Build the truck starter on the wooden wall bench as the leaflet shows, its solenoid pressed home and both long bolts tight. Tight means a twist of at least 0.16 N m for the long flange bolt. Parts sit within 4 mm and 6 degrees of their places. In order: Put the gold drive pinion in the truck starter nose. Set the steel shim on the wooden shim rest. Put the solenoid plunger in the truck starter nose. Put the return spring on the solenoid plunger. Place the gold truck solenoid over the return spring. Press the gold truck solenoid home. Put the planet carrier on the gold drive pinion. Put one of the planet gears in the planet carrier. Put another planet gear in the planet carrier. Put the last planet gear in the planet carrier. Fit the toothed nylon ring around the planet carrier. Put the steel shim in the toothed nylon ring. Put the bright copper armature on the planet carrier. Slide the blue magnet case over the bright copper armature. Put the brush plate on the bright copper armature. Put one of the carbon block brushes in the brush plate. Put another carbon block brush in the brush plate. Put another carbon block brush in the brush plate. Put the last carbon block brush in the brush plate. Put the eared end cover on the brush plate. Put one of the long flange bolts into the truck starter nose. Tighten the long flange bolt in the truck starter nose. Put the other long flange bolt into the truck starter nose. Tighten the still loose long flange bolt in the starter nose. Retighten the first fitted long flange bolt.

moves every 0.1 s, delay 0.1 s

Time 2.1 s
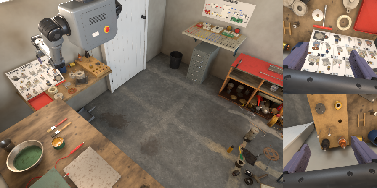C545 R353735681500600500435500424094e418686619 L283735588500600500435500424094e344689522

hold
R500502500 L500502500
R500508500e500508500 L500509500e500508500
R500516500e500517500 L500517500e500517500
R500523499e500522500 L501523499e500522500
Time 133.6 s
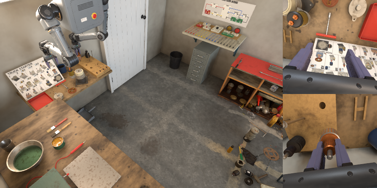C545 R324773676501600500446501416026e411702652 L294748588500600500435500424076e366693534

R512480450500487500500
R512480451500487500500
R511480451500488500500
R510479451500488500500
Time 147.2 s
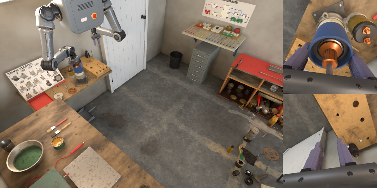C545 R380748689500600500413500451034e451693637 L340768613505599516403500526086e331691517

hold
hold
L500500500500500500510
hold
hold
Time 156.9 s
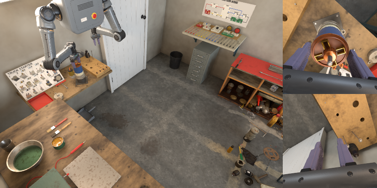C545 R380748689500600500413500451034e451693636 L340762611500600500475500403094e333694522

hold
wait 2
L500495500
L500490500
L500487500
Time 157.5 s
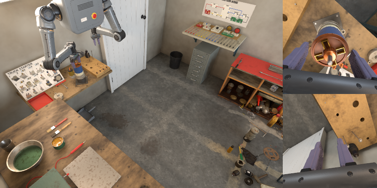C545 R380748689500600500413500451034e451693636 L340761611500600500475500403094e332694522

L500486500500500500460
L500484500500500500460
L500484500500500500460
L500490500
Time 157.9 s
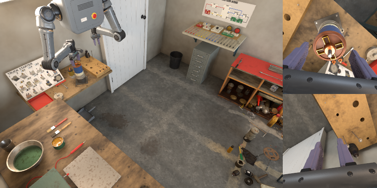C545 R380748689500600500413500451034e451693636 L340755611500600500475500403094e330693522

L500497500500500500460
L500500500500500500460
L500500500500500500470
hold
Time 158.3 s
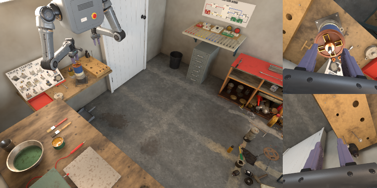C545 R380748689500600500413500451034e451693636 L340752611499600500475500403054e328693522

hold
hold
hold
B499500500
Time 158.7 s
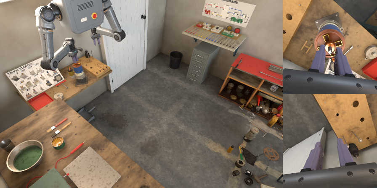C545 R380748689500600500413500451034e451693636 L340752611499600500475500403024e328693522

B495494500
B488482500
B481470500
B474461500
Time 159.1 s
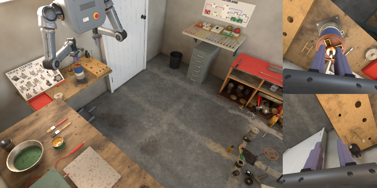C545 R388748691500600500413500451034e459693639 L348752613500600500475500403024e337693524

B470455500
B469452499
B469453499
B473459500
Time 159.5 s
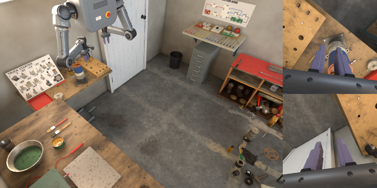C545 R412748699500600500413500451034e483693646 L372752621500600500475500403024e360693531

B478468500
B485478500
B493490500
hold
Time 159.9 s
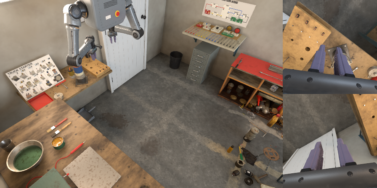C545 R425748702500600500413500451034e495693649 L385752624500600500475500403024e372693534

hold
hold
hold
hold
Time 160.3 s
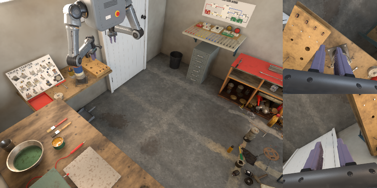C545 R424748701500600500413500451034e494693649 L384752623500600500475500403024e372693534

L500500500
hold
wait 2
L498518504500506500500
L495536509500512500500
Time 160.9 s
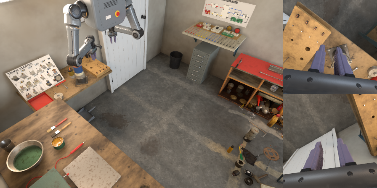C545 R424748701500600500413500451034e495693649 L384752623500600500475500403024e372693534

L495546512500515500500
L494550513500516500500
L493552513500517500500
L493551513500517500500
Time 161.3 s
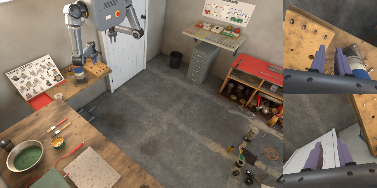C545 R424748701500600500413500451034e495693649 L381774629500600500452500412024e381697543

L493546511500515500500
L495539510500513500500
L497528507501509500500
L498518505501506499500
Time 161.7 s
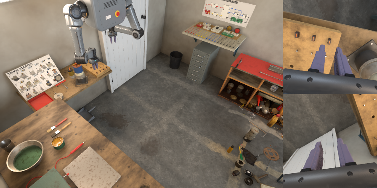C545 R424748701500600500413500451034e495693649 L379794634500600499434499425024e380700553

L498510502
L499505502500502500500
hold
hold
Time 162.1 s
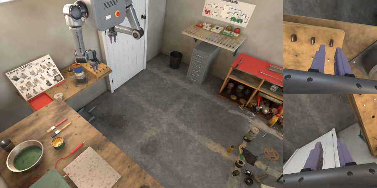C545 R424748701500600500413500451034e495693649 L378798635500600500430500428024e380700555

L500500499
hold
L500501500500499500500
L499507499500497500500
L499513497500495500500
L499514498
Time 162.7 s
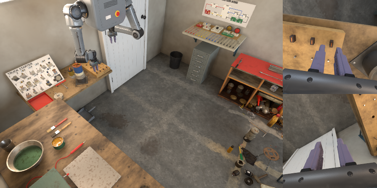C545 R424748701500600500413500451034e495693649 L378800634500600500432500426024e381701556

L500512500
L500507501
L500502500
hold
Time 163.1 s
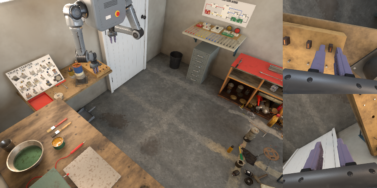C545 R424748701500600500413500451034e495693649 L378804634500600500434500425024e381701558

L499500500500500501476
L500500500
hold
hold
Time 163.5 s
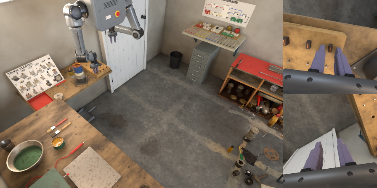C545 R424748701500600500413500451034e495693649 L378804634499600500434499425019e381701558

hold
hold
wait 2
L500495500
L499490500
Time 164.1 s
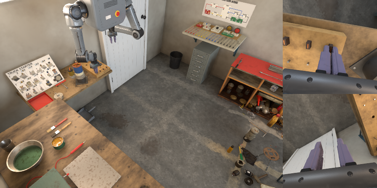C545 R424748701500600500413500451034e495693649 L378804634499600500434499425007e381701557

L497485499500501500500
L494479497500504499500
L489468495500507499500
L484459494500509500500
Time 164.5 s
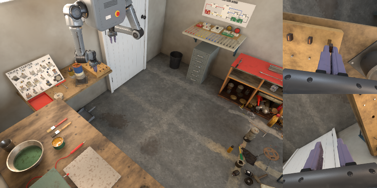C545 R424748702500600500413500451034e495693649 L376796633500600500431500428007e380700551

L482455494500511500500
L482454494500512500500
L482453493500511500500
L481452493499511500500
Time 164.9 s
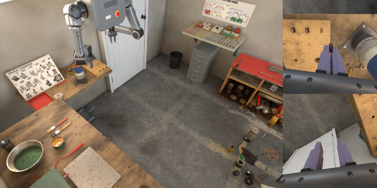C545 R424748701500600500413500451034e495693649 L369778631500600501421500439007e382698545

L478454492499512500500
L474458491500513501500
L466469487500513501500
L459480484499513500500
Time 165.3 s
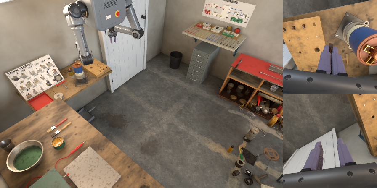C545 R424748701500600500413500451034e495693649 L357756626500600501410500456007e398697547

L460492485499512500500
L466500488500509500500
L475503490500506500500
L485503494500504500500
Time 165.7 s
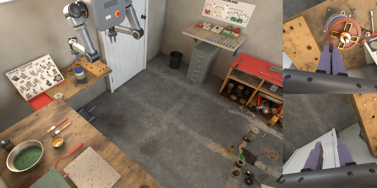C545 R424748701500600500413500451034e495693649 L343753620500600500405500470007e403697556

L491502497
L495501498500501501500
L497500499
hold
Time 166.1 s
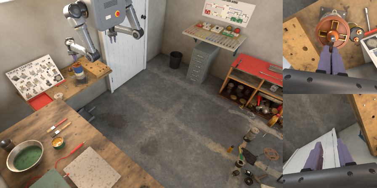C545 R424748701500600500413500451034e495693649 L338754618499600500403500474007e402698558

hold
hold
L501504501499500499500
L502508501
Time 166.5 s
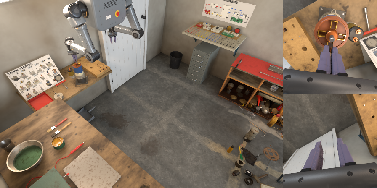C545 R424748701500600500413500451034e495693649 L338754619500600500403500474007e402698558

L501508501
L500507500
L500508500
L500507500
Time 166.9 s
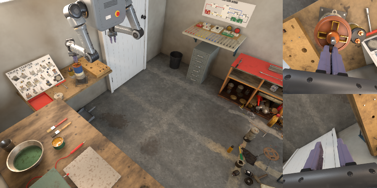C545 R424748701500600500413500451034e495693649 L338757619500600500403500474007e401698557

L500504500
hold
hold
L501501500501500500510
L501501500501500500509
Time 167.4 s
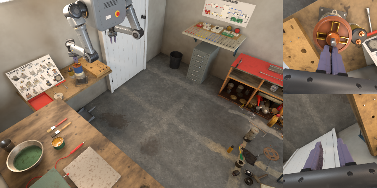C545 R424748701500600500413500451034e495693649 L338759619500600499403500474007e400698556

L501501500500500500500
hold
hold
hold
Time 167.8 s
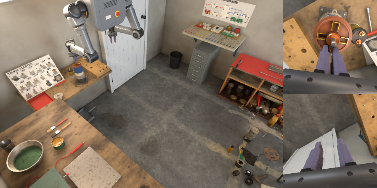C545 R424748701500600500413500451034e495693649 L338759619500600500403500474017e400698556

hold
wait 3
L500494501500500500508
L500487501
L500482500
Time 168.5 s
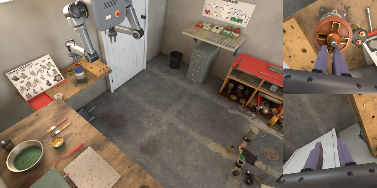C545 R424748701500600500413500451034e495693649 L338758619500600500403500474016e400698556

L502482500500499500500e510499512
L512490505500496500500e506499501
L524500511500493500500
L533514514499490500500
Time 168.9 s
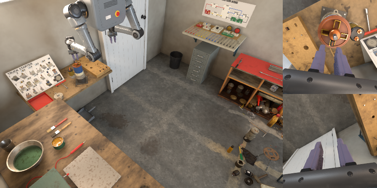C545 R424748702500600500413500451034e495693649 L342752621500600500405500470024e403698556

L537525516500488500500
L539529516500488500500
L540530516500487499500
L540530517501487499500
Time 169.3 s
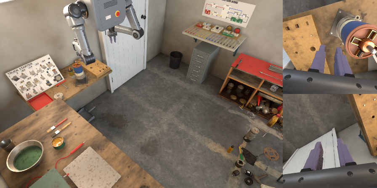C545 R424748701500600500413500451034e495693649 L358762627500600499411499454024e390698545

L541530518501488500500
L540530517500488500500
L539530516500488499500
L537532516501488499500
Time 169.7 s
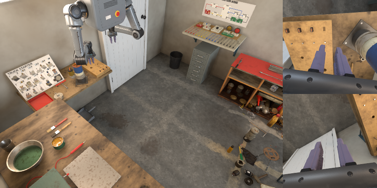C545 R423748701500600500413500451034e495693649 L376775635500600499422499438024e379699549

L533535514501490500500
L523535510501493500500
L514532506500496500500
L507525502500498500500
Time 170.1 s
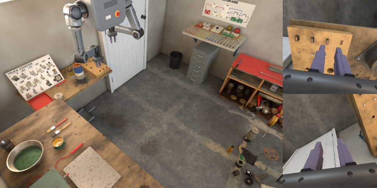C545 R424748702500600500413500451034e495693649 L388791640500600499431500428024e379701558

L502516501
L500509500
L500505500
L500503500
